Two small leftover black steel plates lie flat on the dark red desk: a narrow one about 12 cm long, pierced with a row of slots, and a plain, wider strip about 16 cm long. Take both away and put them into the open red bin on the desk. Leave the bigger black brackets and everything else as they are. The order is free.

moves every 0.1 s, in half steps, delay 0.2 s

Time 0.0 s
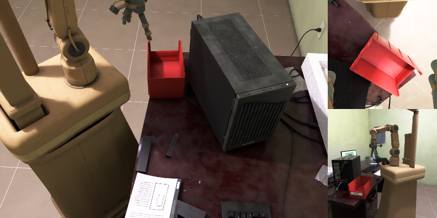C551 R477654465500600500434500575106t500437622i510562623m490562623e433587438

R502500499
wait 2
R504500500
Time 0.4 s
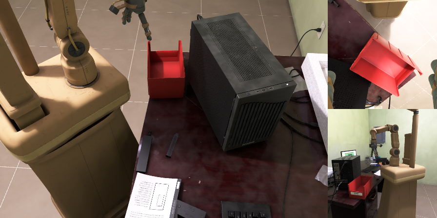C551 R477654465500600500434500575106t500437622i510562623m490562623e433587437

hold
hold
hold
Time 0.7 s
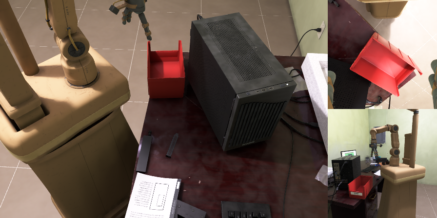C551 R477654465500600500434500575106t500437622i510562623m490562623e433587437

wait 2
R503502498500502500500
R504508488500508500500t500506500i500494500m500494500
R507516477500518500500t500512500i500489500m500489500
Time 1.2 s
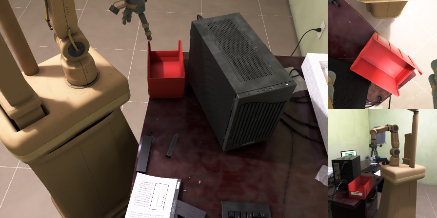C551 R477654465500600500435500576106t500437622i510562623m490562623e433587438

R509522466500526500500t500511500i500489500m500489500
R512526459500532500500t500510499i500490499m500490499
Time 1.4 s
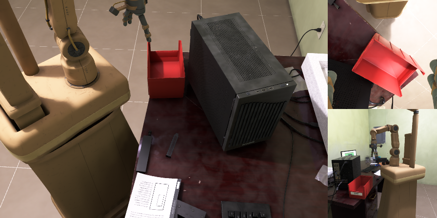C551 R478655463500600500438500578105t500440623i510559624m490559624e432587437

R513530457500536500500t500507500i500490499m500490499
R512532455500536500500t500506499i500489495m500489495
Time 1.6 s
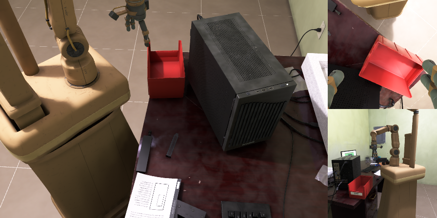C551 R479658458500600500450500587087t500449623i510550624m490550624e432587437

R512530455498536501500t500505500i500488491m500488491
R512530455498538501500t500506497i500487487m500487487
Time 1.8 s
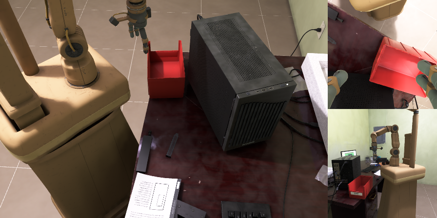C551 R480661454500600501460499592079t500452622i510545623m490545623e432587437

R510532456500536500500t500507494i500490490m500490490
R510532456499536498500t500508491i500497494m500497494
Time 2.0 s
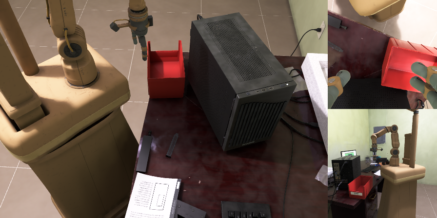C551 R481665449500600500473499596067t500455622i510536617m490536617e433587437

R510532456497536499500t500509489i500498498m500498498
R511532458498536501500t500510494i500500499m500500499
